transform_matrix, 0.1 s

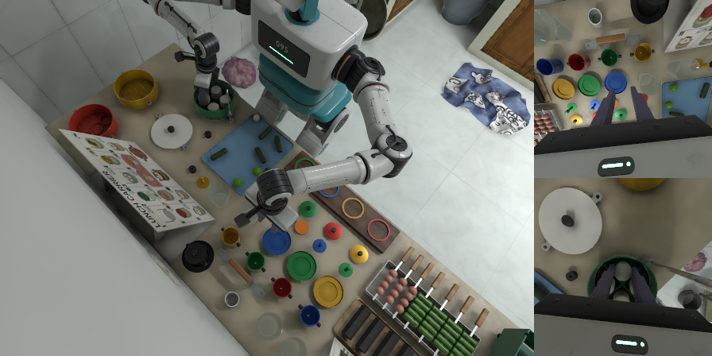R 322 -208 50, 10 -14 -99, -82 -57 0, 38. L 540 319 178, 0 0 -100, 0 -100 0, 36. Base. Camera 750 466 1045, -32 -26 -91, -69 73 4
right matrix: 0.563 -0.821 0.095 0.322 -0.808 -0.571 -0.142 -0.208 0.171 0.003 -0.985 0.050; gripper: 0.038
left matrix: 1.000 0.000 0.002 0.540 0.000 -1.000 -0.003 0.319 0.002 0.003 -1.000 0.178; gripper: 0.036
base: 0.000 0.000 0.000

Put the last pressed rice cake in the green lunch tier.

right matrix: 0.563 -0.821 0.098 0.322 -0.808 -0.572 -0.141 -0.208 0.171 0.000 -0.985 0.042
left matrix: 1.000 0.000 0.002 0.540 0.000 -1.000 -0.003 0.320 0.002 0.003 -1.000 0.178
